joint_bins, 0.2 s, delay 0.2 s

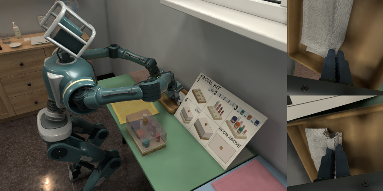R joints 108 36 -121 89 -96 54 -34, 604 -204 56, 44 1 -90, -90 0 -44, 4. L joints 88 6 -91 71 64 -78 -22, 598 -21 52, 45 0 -90, -90 0 -45, 4. Torso joints 247. Base. Camera -47 -1016 823, 37 72 -59, 89 -45 1

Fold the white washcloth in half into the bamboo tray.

127 130 127 133 126 127 131 0 126 130 126 136 125 127 135 0 128 128 128 128
